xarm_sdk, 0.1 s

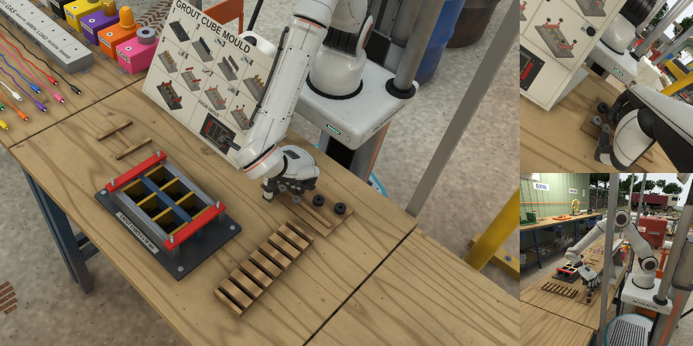R 433 140 13, -2 0 -100, -100 0 2, 14, tips 25 42 155, 24 92 156, 9 62 106, -14 57 94, -30 55 85. Base. Camera 1090 584 1011, -50 -40 -77, -69 72 7
arm.set_servo_cartesian([432.9, 139.7, 12.6, 179.0, -0.1, -90.2])
arm.set_gripper_position(88)
arm.move_thumb(24.6, 41.7, 154.8)
arm.move_index(24.3, 92.4, 156.3)
arm.move_middle(9.0, 61.6, 105.5)
arm.move_ring(-13.8, 57.1, 94.0)
arm.move_little(-30.3, 55.4, 84.7)
base.move(0.0, 0.0, 0.0)

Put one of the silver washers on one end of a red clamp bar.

arm.set_servo_cartesian([432.9, 139.7, 12.7, 179.0, -0.1, -90.2])
arm.set_gripper_position(47)
arm.move_thumb(24.5, 46.5, 154.8)
arm.move_index(25.4, 87.4, 156.3)
arm.move_middle(8.9, 62.4, 105.5)
arm.move_ring(-14.3, 57.1, 94.1)
arm.move_little(-29.6, 55.9, 84.2)
base.move(-0.2, 0.0, 0.0)
